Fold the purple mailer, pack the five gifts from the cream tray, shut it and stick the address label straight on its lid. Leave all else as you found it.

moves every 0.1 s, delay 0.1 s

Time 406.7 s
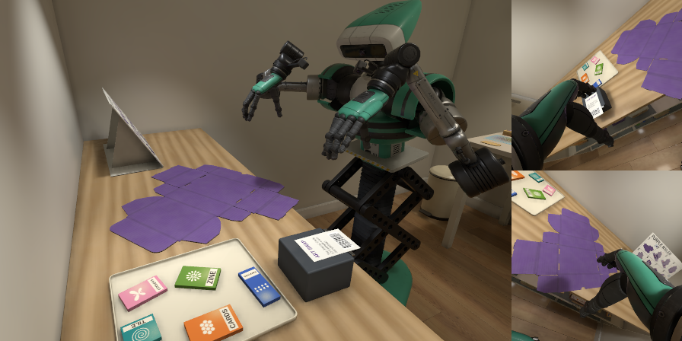C523 R507560506499600499410499456096t515488623i521606624m504606625r487607622l472604602e511549592 L555559420501600500590499543096t515512623i521394624m504394625r487393622l472396602e632573417

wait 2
Li501500500r500511501l500502501
Li502500500m501500500r500542494l502524507
Li502500500m502500500r502563467l506554496
Lm502500500r503551448l507561468
Ll505539455
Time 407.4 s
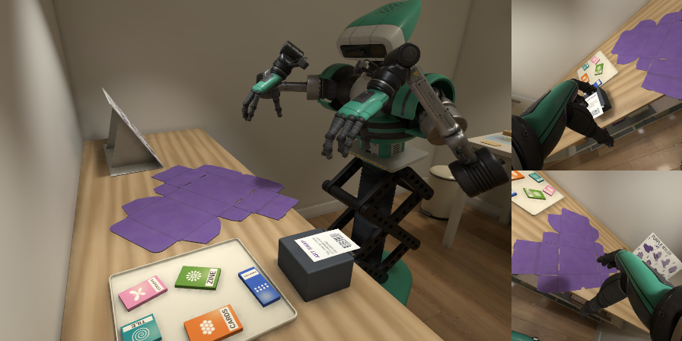C523 R507560506499600499410499456096t515488623i521606624m504606625r487607622l472604602e511549592 L555559420501600500590499543096t515512623i523395624m505394625r488449603l476437606e632573417

Ll501511465
Ll500499484
Lr500500495l500499494
R501496500e501494501 L501496500l501500497
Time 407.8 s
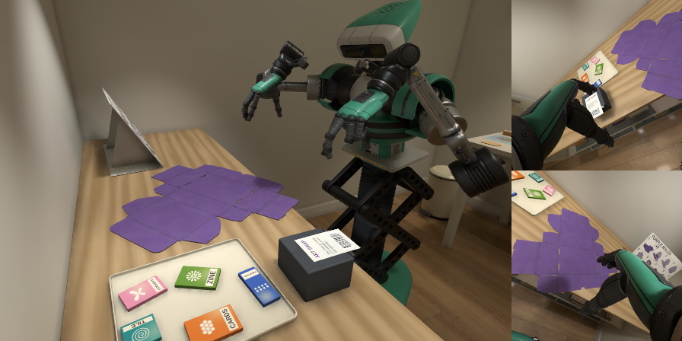C523 R507560506499600499410499456096t515488623i521606624m504606625r487607622l472604602e511549592 L555559420501600500590499543096t515512623i523394624m506394625r490460570l478461561e632573417

R501489501e503484504 L501489501e504488500
R501481501500500501500e506473507 L502481501500500501500e507478501
R502475501e507467507 L502475501e507473502
R502471501e508466506 L502472501e504470502
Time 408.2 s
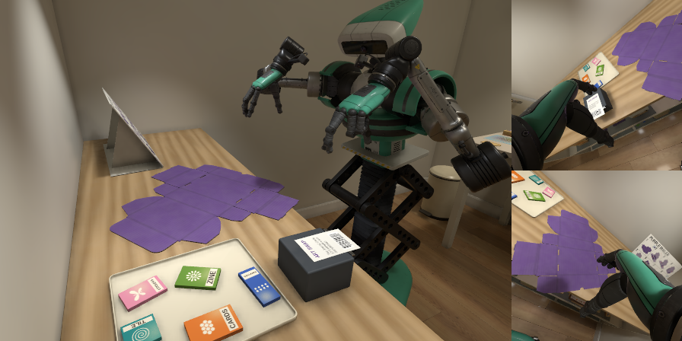C523 R508554506499600499410498456096t515488623i521606624m504606625r487607622l472604602e514538594 L556553420500600500590500544096t515512623i523394624m506394625r490460566l479461560e634565418

R500475501e507469505 L500474500499500500500e503472502
R499480500e507474505 L499480500e504476503
R499480500e506475504 L499480500e504477503
R499479500e506474504 L500480500e504477503
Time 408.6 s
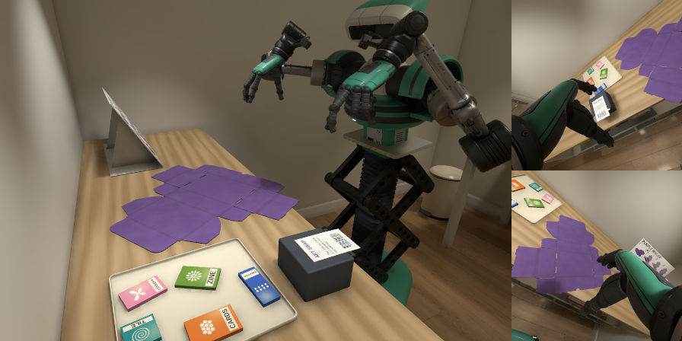C523 R508542506499600499410499456096t515488623i521606624m504606625r487607622l472604602e517526596 L556541420500600499590500543096t515512623i523394624m506394625r490460566l479461560e635554419

R500481500e506475504 L500481500e504477503
R500483500e506476504 L499483500e505478503
R499487500e505478505 L499487499e507479503
R499495500500500499500e503487503 L499494499501500499500e505488502
